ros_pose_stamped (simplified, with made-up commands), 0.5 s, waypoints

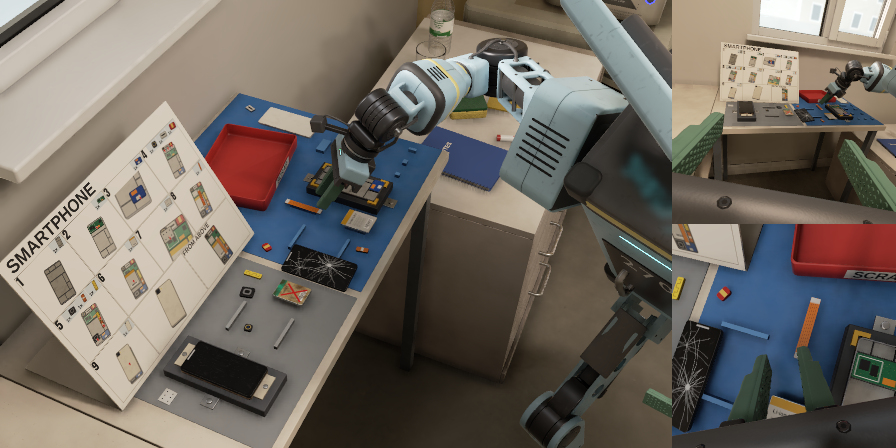R 301 -595 61, 40 -29 -87, -59 -80 -1, 26. L 411 107 252, 17 -98 -7, -98 -16 -9, 110. Base. Camera 986 257 1081, -45 -54 -71, -76 65 -1
right_pose: {position: {x: 0.3009, y: -0.5947, z: 0.0613}, orientation: {x: 0.918, y: -0.304, z: 0.244, w: 0.077}}
right_gripper: {position: 0.0260}
left_pose: {position: {x: 0.4113, y: 0.1068, z: 0.2523}, orientation: {x: 0.537, y: -0.496, z: 0.541, w: 0.415}}
left_gripper: {position: 0.1100}
base: {forward: 0.0000, left: 0.0000, turn_left: 0.000}

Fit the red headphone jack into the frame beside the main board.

right_pose: {position: {x: 0.4268, y: -0.6045, z: 0.0518}, orientation: {x: 0.937, y: -0.043, z: 0.345, w: 0.014}}
left_pose: {position: {x: 0.4113, y: 0.1069, z: 0.2523}, orientation: {x: 0.537, y: -0.496, z: 0.541, w: 0.415}}
base: {forward: 0.0001, left: 0.0000, turn_left: 0.000}
